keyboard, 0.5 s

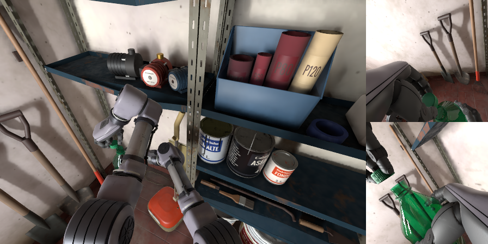R -250 570 407, -85 35 -40, -43 -1 90, 77, tips 15 1 125, 25 92 125, 5 94 125, -15 93 121, -37 88 110. L -260 445 408, -1 100 7, 99 0 17, 23, tips 15 -26 124, 22 -64 125, 5 -65 125, -12 -43 56, -28 -40 51. Base. Head -10 40. Camera 1518, 0 64 76, 100 0 0

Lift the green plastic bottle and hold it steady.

R> a9 r1 s2 q1 x15 L> x15
